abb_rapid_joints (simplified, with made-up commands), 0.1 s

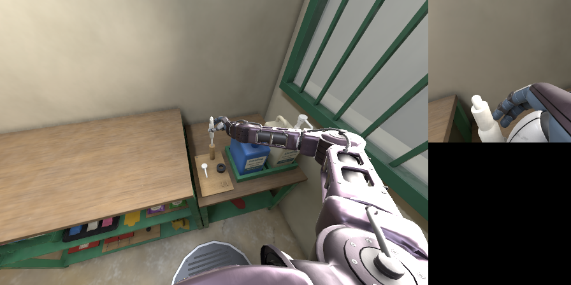R joints 68 51 -91 96 10 -30 142, 619 -139 272, 42 71 -57, 86 -51 -1, 42, tips 12 12 105, 20 67 105, 5 67 105, -8 33 55, -18 32 50. Torso joints 636. Base. Head -14 49. Camera 127 -22 734, 64 -16 -75, -25 -97 0
MoveAbsJ [67.7,51.2,-90.5,96.4,10.5,-30.4,142.3], v10, fine, tool0;
g_MoveTo 42.1;
Set_thumb [12.4,11.9,104.7];
Set_index [20.2,66.7,105.2];
Set_middle [5.2,66.5,105.2];
Set_ring [-8.0,33.4,55.2];
Set_little [-17.6,32.4,50.2];
Set_torso [635.6];
Set_base [0.0,0.0,0.0];
Set_head [-14.4,48.7];

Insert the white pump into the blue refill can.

MoveAbsJ [67.8,51.2,-90.5,96.4,10.5,-30.4,142.3], v30, fine, tool0;
g_MoveTo 35.7;
Set_thumb [12.4,16.9,104.7];
Set_index [20.2,61.7,105.3];
Set_middle [5.2,61.5,105.2];
Set_ring [-8.0,33.8,54.9];
Set_little [-17.5,32.3,50.2];
Set_base [0.1,0.1,0.0];
